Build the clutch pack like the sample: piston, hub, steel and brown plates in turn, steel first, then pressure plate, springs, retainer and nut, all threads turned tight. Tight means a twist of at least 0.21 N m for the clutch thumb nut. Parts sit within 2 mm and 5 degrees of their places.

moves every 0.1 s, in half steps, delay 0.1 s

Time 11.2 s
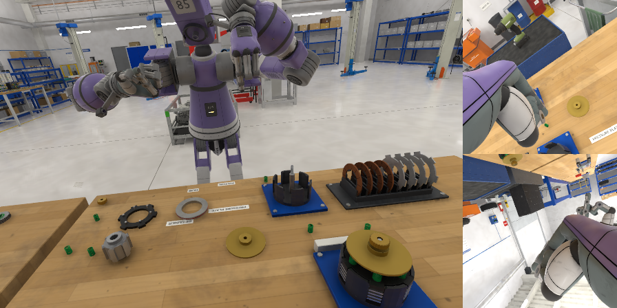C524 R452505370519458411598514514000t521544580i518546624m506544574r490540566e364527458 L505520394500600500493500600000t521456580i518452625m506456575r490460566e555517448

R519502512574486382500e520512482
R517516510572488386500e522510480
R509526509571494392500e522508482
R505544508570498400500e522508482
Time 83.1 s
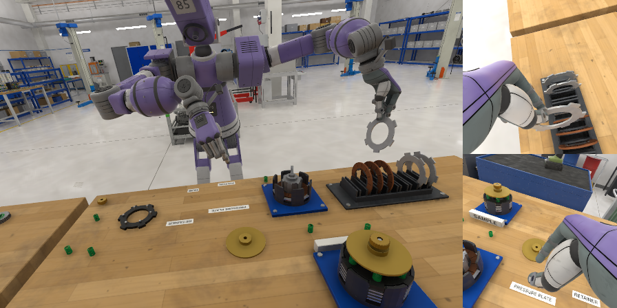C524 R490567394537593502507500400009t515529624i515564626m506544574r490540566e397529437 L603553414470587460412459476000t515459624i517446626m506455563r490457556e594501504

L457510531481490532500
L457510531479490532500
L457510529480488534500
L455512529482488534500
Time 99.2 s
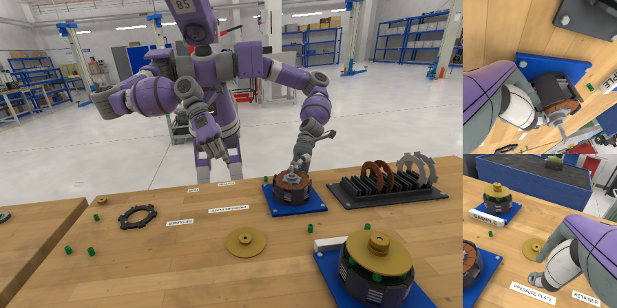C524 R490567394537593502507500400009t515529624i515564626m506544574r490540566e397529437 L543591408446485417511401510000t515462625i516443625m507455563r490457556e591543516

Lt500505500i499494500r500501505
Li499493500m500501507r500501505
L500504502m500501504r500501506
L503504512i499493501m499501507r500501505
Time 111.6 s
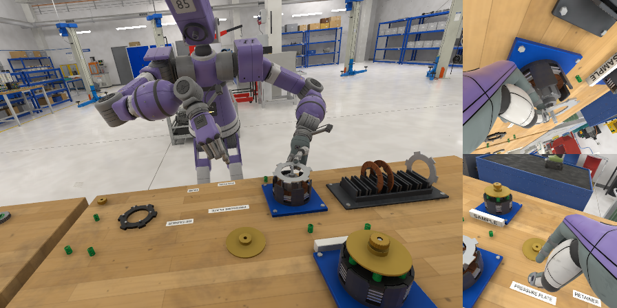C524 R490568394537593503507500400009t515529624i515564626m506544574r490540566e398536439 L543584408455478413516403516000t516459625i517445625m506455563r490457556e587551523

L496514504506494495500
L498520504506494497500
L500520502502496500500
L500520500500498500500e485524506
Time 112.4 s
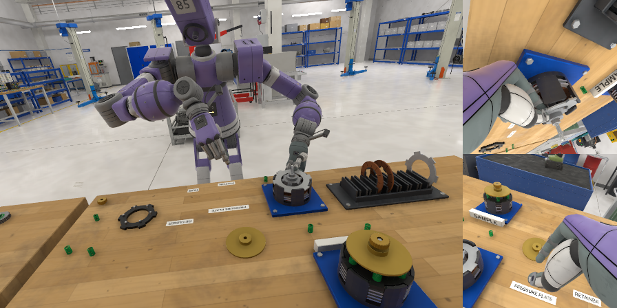C524 R490568394537593503507500400009t515529624i515564626m506544574r490540566e398536439 L543591409457482411514402513000t516459625i517445625m506455563r490457556e582559526

L500498500t500501500i500499500e488512505
Lt500501500e491512507
L498496502t500502500i500499500
L500498500t500502500i500499500e494508503
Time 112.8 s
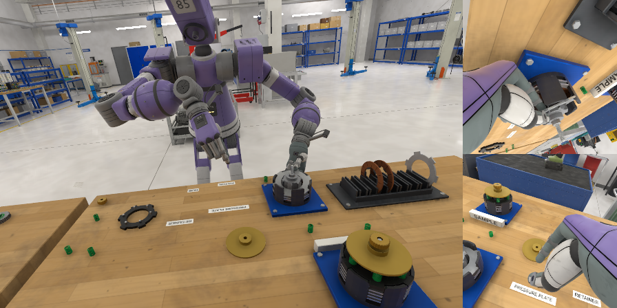C524 R490568394537593503507500400009t515529624i515564626m506544574r490540566e398536439 L543591409458482411514402513000t516461625i517443626m506455563r490457556e580561527

Lt500507499i499495499m500500502r500501501e494504503
L500500500i499495499r500501505
Lt500504499i499495499m500501507r500501505
L500502502t500501500i499496500m500501504r500501505
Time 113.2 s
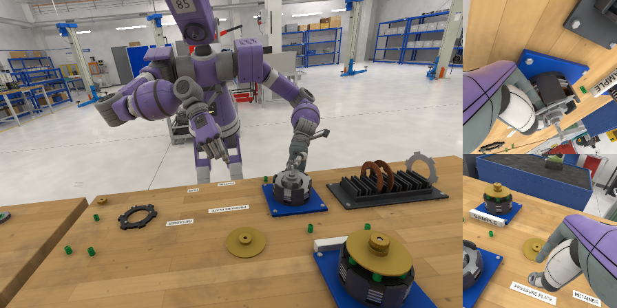C524 R490568394537593503507500400009t515529624i515564626m506544574r490540566e398536439 L543590409458482411514402514005t515467624i516440624m506456566r490458560e580562527

L505502512i499495501m500502505r500501505
L510502523i498495501m500501504r500501504
L513498531r500501503
L513490531m500500502
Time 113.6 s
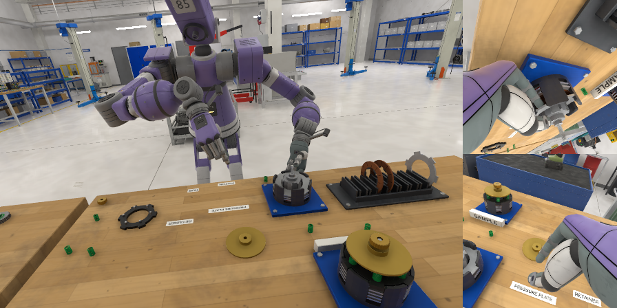C524 R490568394537593503507500400009t515529624i515564626m506544574r490540566e398536439 L545590413458482411514402513007t515467624i515434625m507458572r490460565e582559531

L513472527m500499502
L514456523502502498500i500502500
L525448509503506488500i500505500
L536450496506512477500i501505500
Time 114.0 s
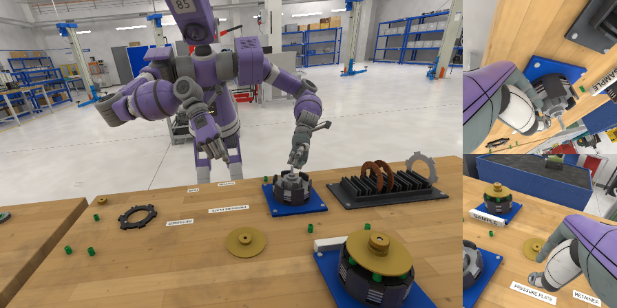C524 R490568394538593503507500400009t515529624i515564626m506544574r490540566e398536439 L548583418456484412511401512006t515467624i515436626m507457574r490460566e586550534

L542464483507516469500
L544480475509518467500
L543488471510518465500e531434450
L543490471510518465500
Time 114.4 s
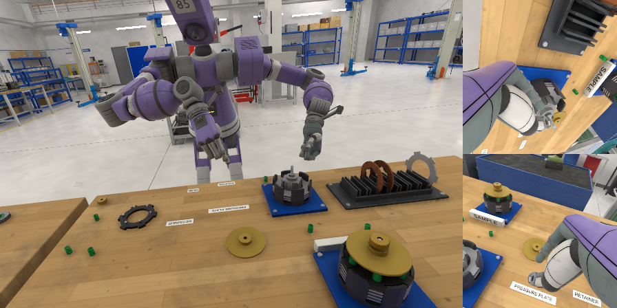C524 R490568394537593503507500400009t515529624i515564626m506544574r490540566e398536439 L556578413444501417489401507005t515467624i516439625m507457574r490460566e592537527

L541490471510518465500
L541490473513516466500e511456455
L542488477515516466500e502492464
L540488480517516466500
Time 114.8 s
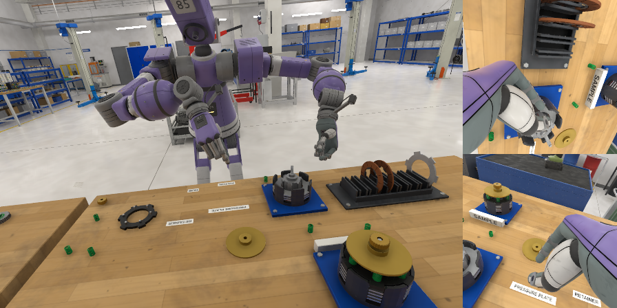C524 R490567394537593503507500400009t515529624i515564626m506544574r490540566e398536439 L564577408437522426465406502005t515467624i516439625m507457574r490460566e595528517

L534488482519514468500
L532486482519512468500
L532484482521512468500
L532486482521512468500
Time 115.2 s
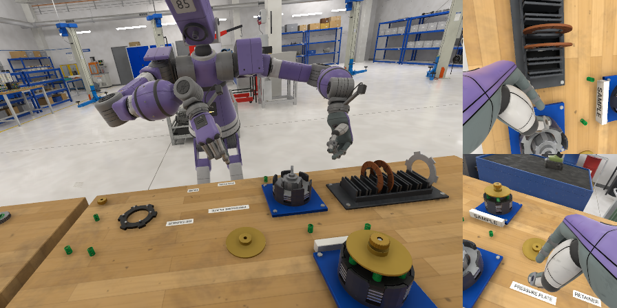C524 R490568394537593503507500400009t515529624i515564626m506544574r490540566e398536439 L572575405438546437445417494005t515467624i516439625m507457574r490460566e593535509

L531484485523510467500
L531486487523510467500
L529484487523510469500
L529484487525510469500
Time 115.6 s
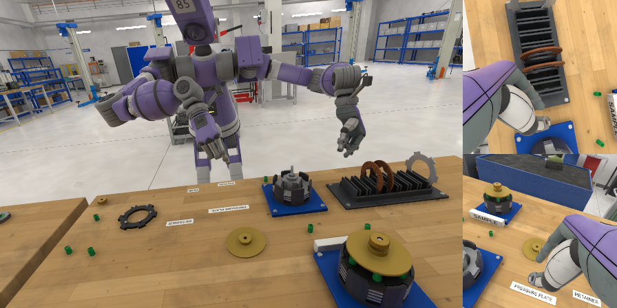C524 R490568394537593503507500400009t515529624i515564626m506544574r490540566e398536439 L578573403446568450427433488005t515467624i516439625m507457574r490460566e590538498

L527484489525508469500
L525486489525508469500
L525486489525508467500
L525486489523508469500
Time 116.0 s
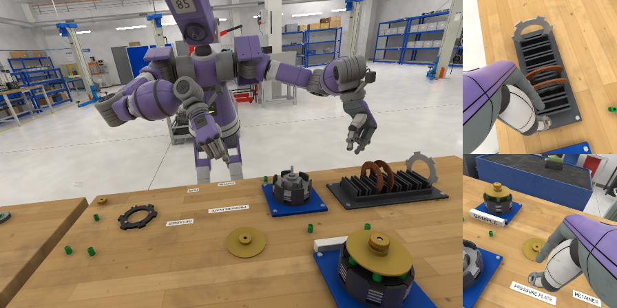C524 R490568394537593503507500400009t515529624i515564626m506544574r490540566e398536439 L584571401461586466413453482005t515467624i516439625m507457574r490460566e586537486

L527488489525506469500
L527488491525506469500
L525490489525508469500
L525494489525508467500
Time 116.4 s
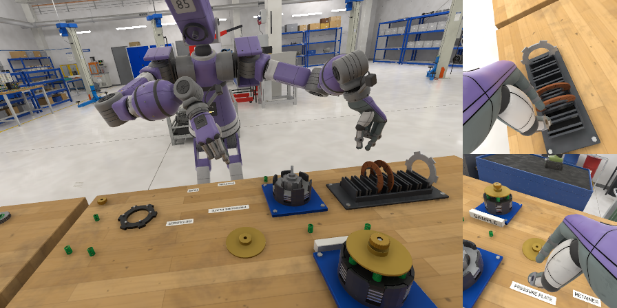C524 R490568394537593503507500400009t515529624i515564626m506544574r490540566e398536439 L591569400480597484405477481005t515467624i516439625m507457574r490460566e582535476

L523506490523508469500
L521518492521508472500
L515534494516506480500
L510540497507502489500
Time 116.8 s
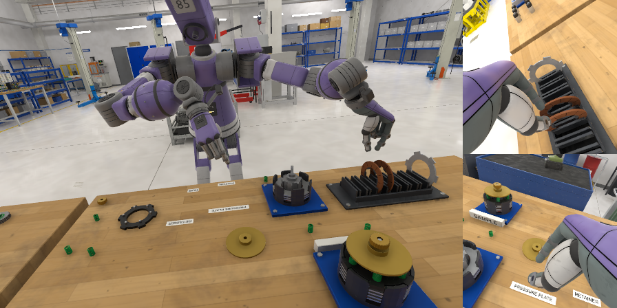C524 R490568394537593503507500400009t515529624i515564626m506544574r490540566e398536439 L596572398498600499401498484005t515467624i516439625m507457574r490460566e577534470

L504530500502500496500
hold
L500502500
hold
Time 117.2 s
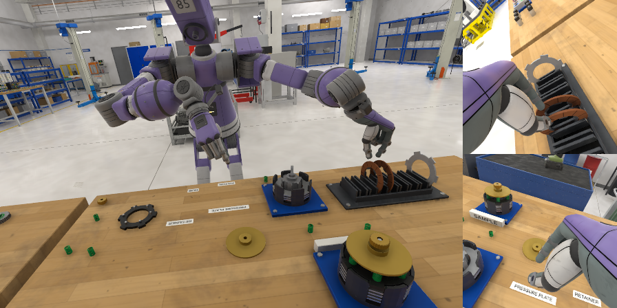C524 R490568394537593503507500400009t515529624i515564626m506544574r490540566e398536439 L596576398500600499401500484005t515467624i516439625m507457574r490460566e577536470

L500502500
L500514500
L500526500
L500534500
L500532500
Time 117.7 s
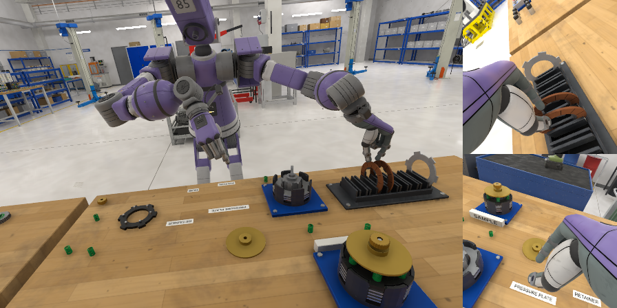C524 R490568394537593503507500400009t515529624i515564626m506544574r490540566e398536439 L596580398500600499401500484005t515467624i516439625m507457574r490460566e576538470

L500520500
L500508498
hold
Lt500498500i500502500
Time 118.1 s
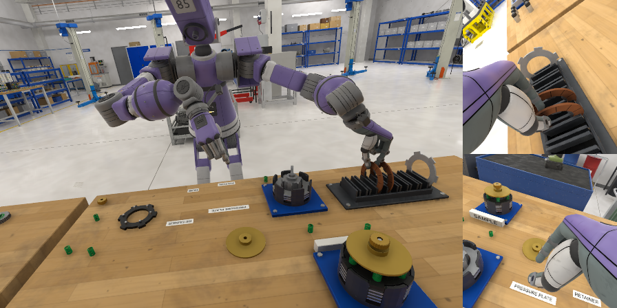C524 R490568394537593503507500400009t515529624i515564626m506544574r490540566e398536439 L596583398500600499401500484005t515467624i516439625m507457574r490460566e576539470

Lt499496500i500505500
Lt499496500
Lt500496500i501505500
Lt500496500i500505500
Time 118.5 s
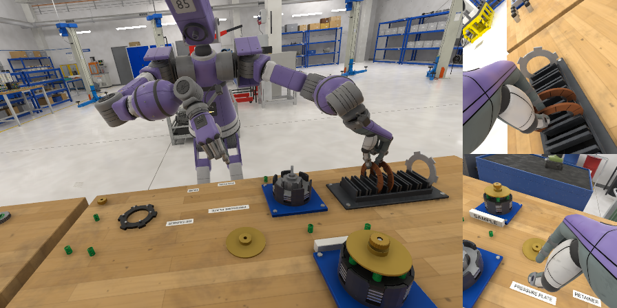C524 R490568394537593503507500400009t515529624i515564626m506544574r490540566e398536439 L596583398500600499401500484000t515463624i516444626m507457574r490460566e576539470

Lt500496500i500505500
Lt500499500i500503500
Lt501495498i501506497r500500499
Lt501491497i502510496m500500497r500500497
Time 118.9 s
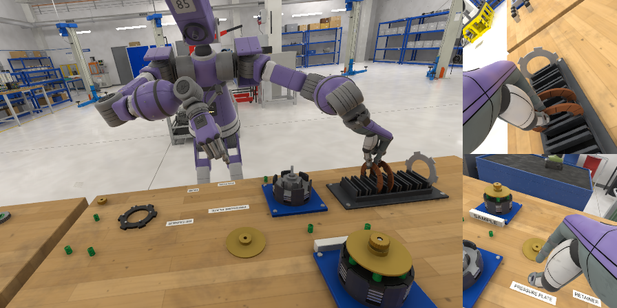C524 R490568394537593503507500400009t515529624i515564626m506544574r490540566e398536439 L596583398500600499401500484000t515462625i516446626m507457574r490460566e576539470

Lt501489496
Li502510496m500500497r500500497
Lm500500497r500500497
Lm500500497
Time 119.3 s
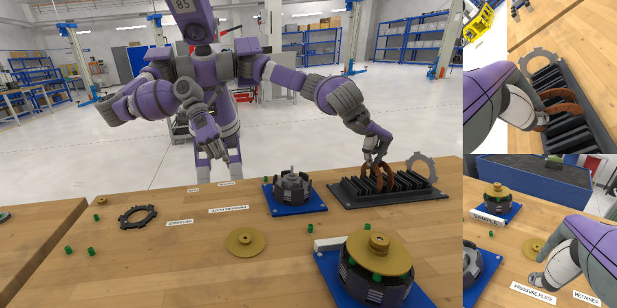C524 R490568394537593503507500400009t515529624i515564626m506544574r490540566e398536439 L596583398500600499401500484000t515461624i517447625m507456570r490460562e576539470

Lm500500497r500500497
hold
L500496500m500500497r500499497
L500474500
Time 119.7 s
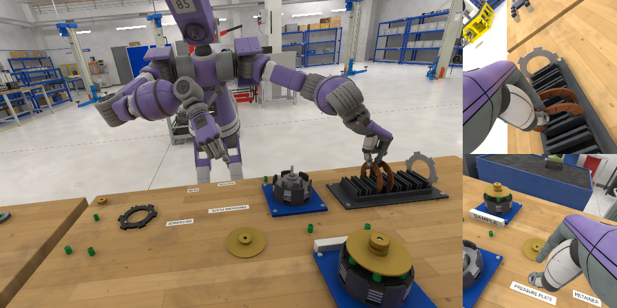C524 R490568394537593503507500400009t515529624i515564626m506544574r490540566e398536439 L596583398500600499401500484000t515461624i517447625m507456567r490460558e576539470

L500448500
L500420500m500499498r500499499e509464493
L498402500e509456491
L494402501497498506500e507456491
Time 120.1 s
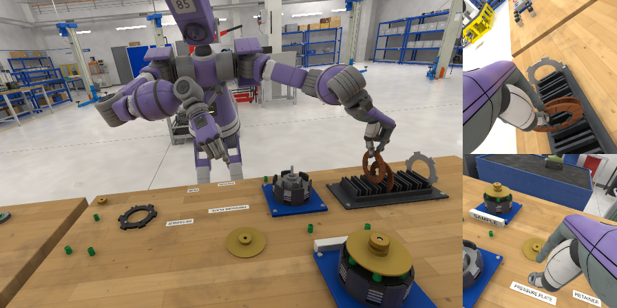C524 R490568394537593503507500400009t515529624i515564626m506544574r490540566e398536439 L596569398500600499401500484000t515461624i517447625m507456564r490458557e577533469

L488414499494494515500m500499499r500499499e505454493
L482446498488490523500e506468499
L477476496485488530500e507486507
L476498497481488532500e511500513
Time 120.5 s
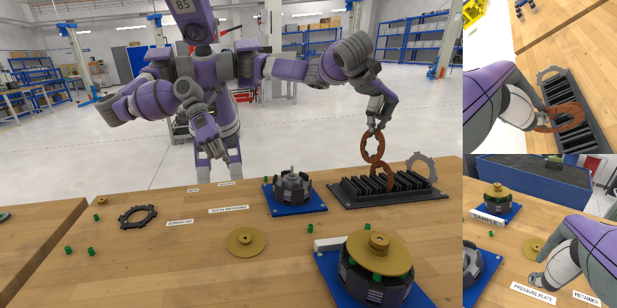C524 R490568394537593503507500400009t515529624i515564626m506544574r490540566e398536439 L592556398485599492403484479000t515461624i517447625m507455563r490457556e579526469

L476502497482488534500e512504519
L474506499481488532500
L472504499482488534500
L474506499482488534500
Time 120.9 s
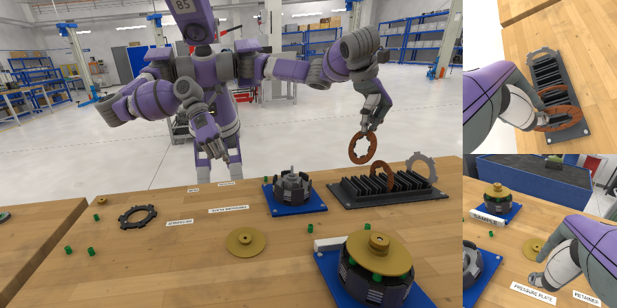C524 R490568394537593503507500400009t515529624i515564626m506544574r490540566e398536439 L586557397464591477412459475000t515461624i517447625m507455563r490457556e581528472

L474506499482488534500
L472508499481488532500
L472508499481488532500
L470510501481488532500
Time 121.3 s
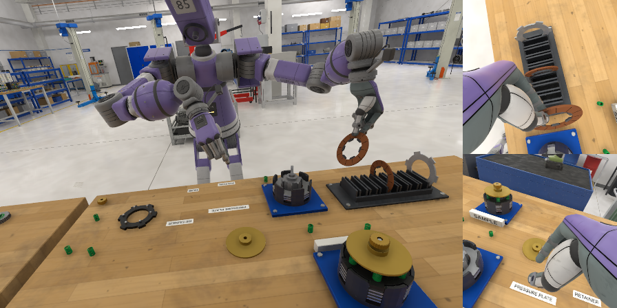C524 R490568394537593503507500400009t515529624i515564626m506544574r490540566e398536439 L579558396447576462427437475000t515461624i517447625m507455563r490457556e583533478

L468510503481488532500
L468510505481488532500
L466512506481488532500
L465514510481486532500t502490497e516518555
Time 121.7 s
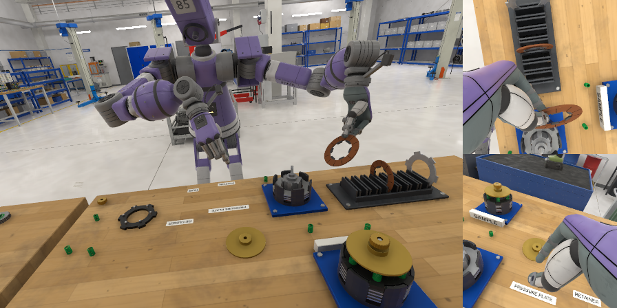C524 R490568394537593503507500400009t515529624i515564626m506544574r490540566e398536439 L572559396436557448445419478000t515461624i517447625m507455563r490457556e586538486

L461516510481486532500
L459518514479486532500
L458520517481486532500
L456520521481484530500
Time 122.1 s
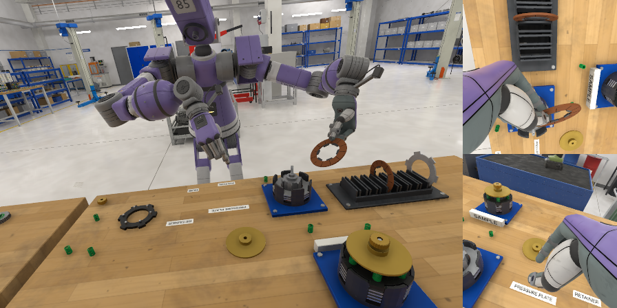C524 R490568394537593503507500400009t515529624i515564626m506544574r490540566e398536439 L564562398432534436467407485000t515461624i517447625m507455563r490457556e589541498

L450522523481482530500
L448524526479482530500
L446524526479484530500
L448526526481484528500
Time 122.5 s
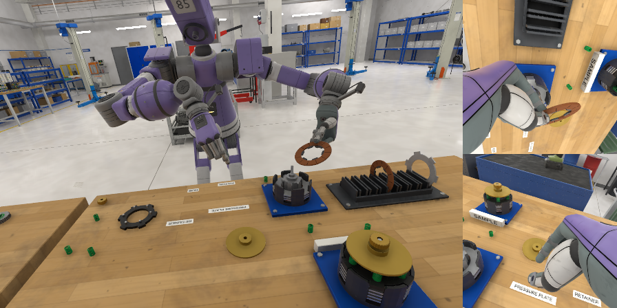C524 R490568394537593503507500400009t515529624i515564626m506544574r490540566e398536439 L553566403436510424489401496000t515461624i517447625m507455563r490457556e590544512

L448528526481484528500
L454532523483484526500e477546549
L460540520484486524500
L473548513490492515500
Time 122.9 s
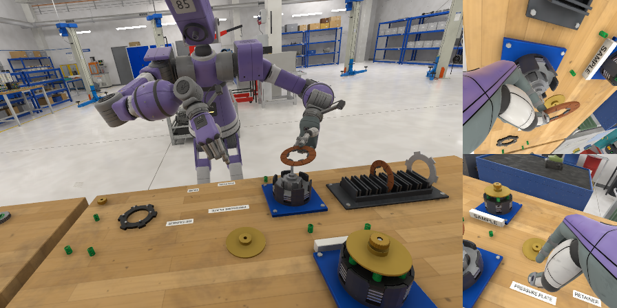C524 R490568394537593503507500400009t515529624i515564626m506544574r490540566e398536439 L544571407445490417507401507000t515462624i517447625m507455563r490457556e586553522

L485556508495496509500
L494556503
L498552500
L500530500
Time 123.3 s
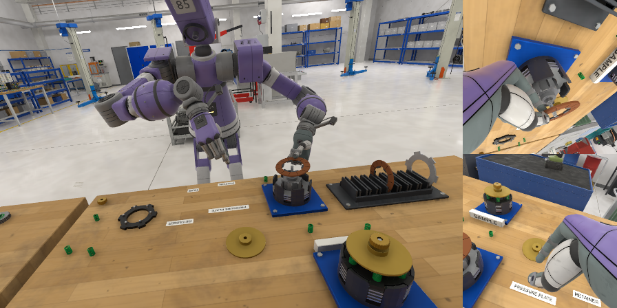C524 R490568394537593503507500400009t515529624i515564626m506544574r490540566e398536439 L543582408447486417511401510000t515462624i517447625m507455563r490457556e581560525

hold
hold
Lt503489496i501509497
hold
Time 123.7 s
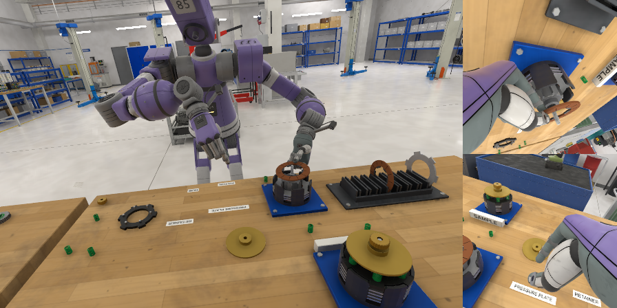C524 R490568394537593503507500400009t515529624i515564626m506544574r490540566e398536439 L543584408446486417511401510000t515462624i517447625m507455563r490457556e581561525

L500500500
L500502500
L498508498502500504500
L498516498507500509500
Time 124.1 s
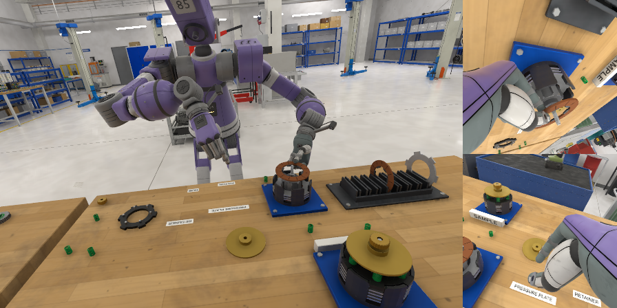C524 R490568394537593503507500400009t515529624i515564626m506544574r490540566e398536439 L543584408447486417511401509000t516461624i516446626m507455563r490457556e581561525

L498520498
L498520498505500506500
L500518500t501490497
L502516502
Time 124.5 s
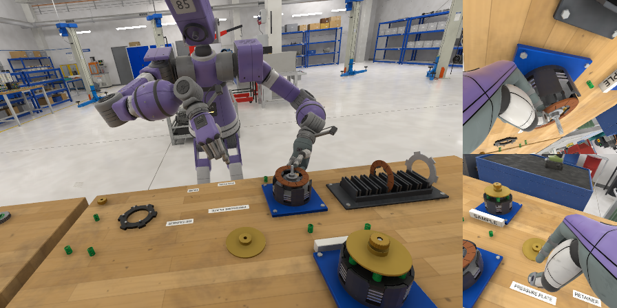C524 R490568394537593503507500400009t515529624i515564626m506544574r490540566e398536439 L542588408447487416516401505000t516461624i516446626m507455563r490457556e580563524

L500514502
L500514502t500492497i501507497
L500506500t500497499i500502499
L500498500t500501500i500499500
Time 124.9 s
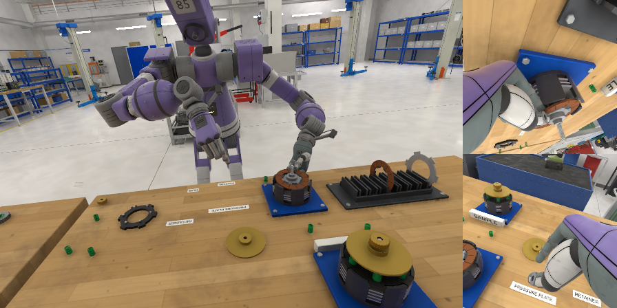C524 R490568394537593503507500400009t515529624i515564626m506544574r490540566e398536439 L542591408447487416516401505000t516462625i516447625m507455563r490457556e579564524

L500496500t501501500i500498500
L500496500t501502500i500498500
Lt500502500i499497500
Lt500504500i499494500m500500502r500501502
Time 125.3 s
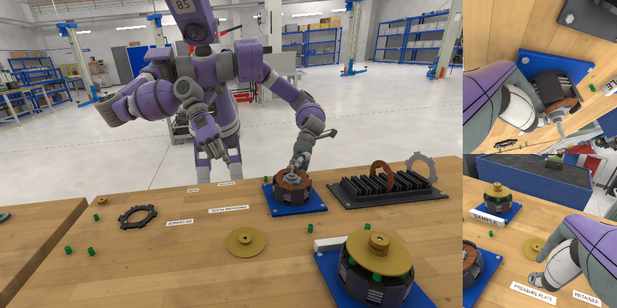C524 R490568394537593503507500400009t515529624i515564626m506544574r490540566e398536439 L542590408447487416516401505000t516464625i516444625m507455563r490457556e579564524

Lt499503500i499493500m500499504r500501505
Li499492501m500501505r500501505
Li499492501m500502507r500501506
L500504502i499491501r500501505
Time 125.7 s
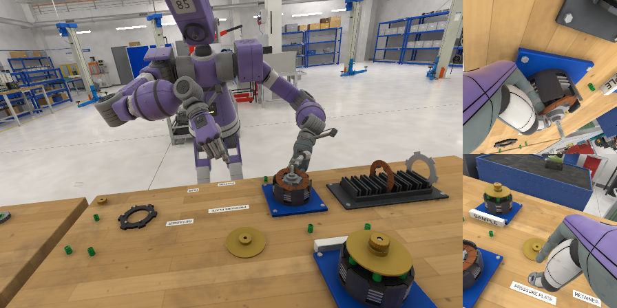C524 R490568395537593503507500400009t515529624i515564626m506544574r490540566e398536439 L543589408447487416515401506003t516467625i516443624m507456569r490459562e579563524

L505504512r500501504
L510504523i498490502m499500502
L513500531m499500502r500500501
L513492531
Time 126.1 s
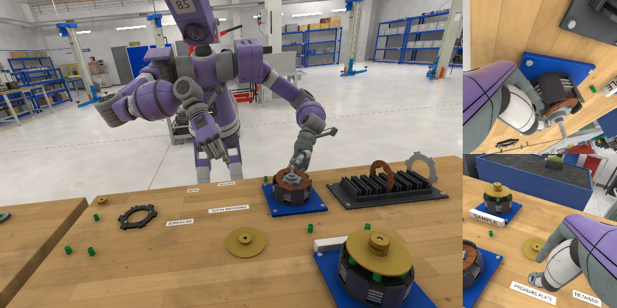C524 R490568394537593503507500400009t515529624i515564626m506544574r490540566e398536439 L544590412447487416516401505007t515467625i515434626m506456573r490460565e580562528

L513474527i500503500m500500501
L514458523500502498500i501505500
L528446515505504489500
L543444506512508479500
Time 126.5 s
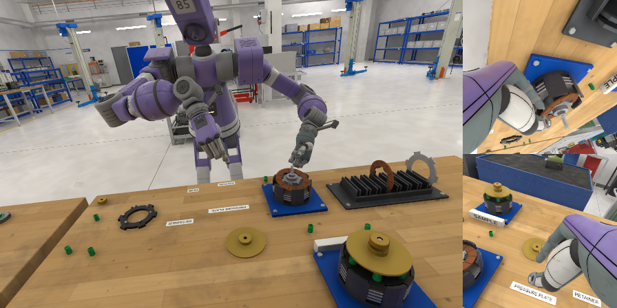C524 R490568394538593503507500400009t515529624i515564626m506544574r490540566e398536439 L548582417446490416513401504005t515467625i516438626m506456574r490460566e584555532

L552456495517510470500
L555474486519512468500
L554484482519512468500
L554484480519512468500e531418450
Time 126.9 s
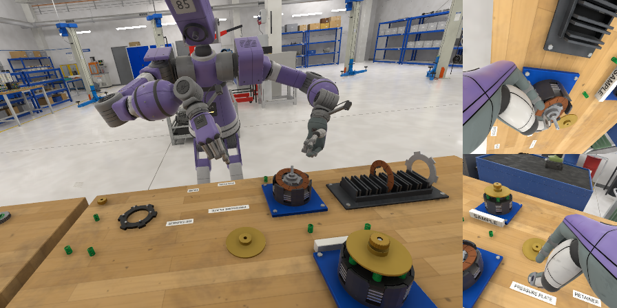C524 R490568394537593503507500400009t515529624i515564626m506544574r490540566e398536439 L559576415440512421491401492005t515467625i516438626m506456574r490460566e592540525

L548486483517510470500e525416453
L545488485515510472500e518426458
L545490487515508474500e506470465
L551486485515510470500e496518466
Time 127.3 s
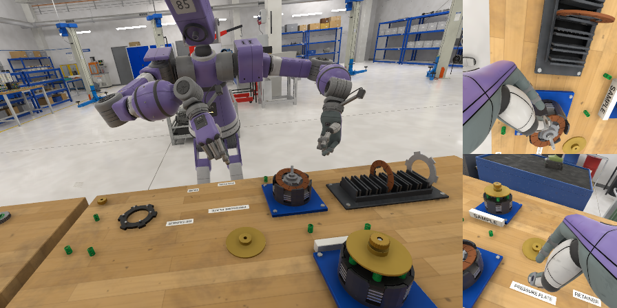C524 R490568394537593503507500400009t515529624i515564626m506544574r490540566e398536439 L568575412439533428470406482005t515467625i516438626m506456574r490460566e595526516

L553486484517512468500
L555488484519512468500
L557484484518512466500
L559486486518512466500
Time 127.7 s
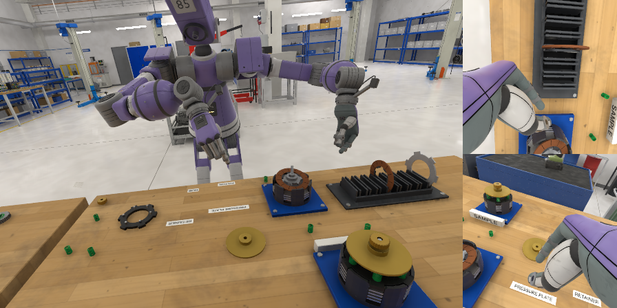C524 R490568394537593503507500400009t515529624i515564626m506544574r490540566e398536439 L580573409443555439448419475005t515467625i516438626m506456574r490460566e593534507

L561486487518512466500
L563486487518512466500
L563488489517512466500
L565488491517512466500
